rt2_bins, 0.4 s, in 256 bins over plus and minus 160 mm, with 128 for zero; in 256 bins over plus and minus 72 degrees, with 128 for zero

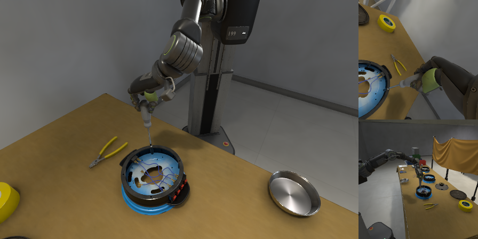R 482 -450 262, -14 3 -99, -50 -86 4, 18, tips 18 32 113, 25 65 113, 9 66 114, -12 41 61, -26 46 51. Camera 909 -435 579, -73 16 -66, 20 98 2

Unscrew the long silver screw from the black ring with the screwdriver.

0 127 128 123 128 128 135 247 128 128 128 128 128 128 128 128 128 128 128 128 128 128 128
